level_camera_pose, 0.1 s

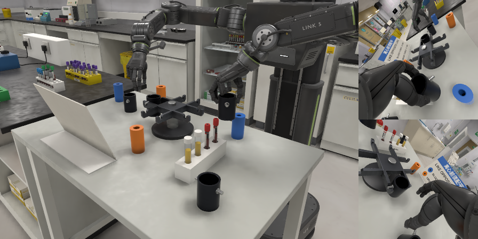R -147 308 1005, 0 100 1, -20 1 -98, 65, tips 13 0 105, 20 78 106, 5 78 105, -8 33 55, -18 33 50. L 137 287 777, 2 100 -1, 98 -2 -18, 46, tips 13 -8 105, 20 -67 106, 5 -67 105, -9 -35 47, -18 -35 43. Base. Camera 1241, -1 41 91, 100 1 0
R463577501500600501480501402065t500500500i500500500m500500500r500500500l500500500 L534572444502600499598498482046t500500500i500500500m500500500r500500500l500500500 B500500500

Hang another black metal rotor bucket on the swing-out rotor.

R459578507500600500437500422066t500501500 L518567453500600500582500443032t501489499i499505499m500506499
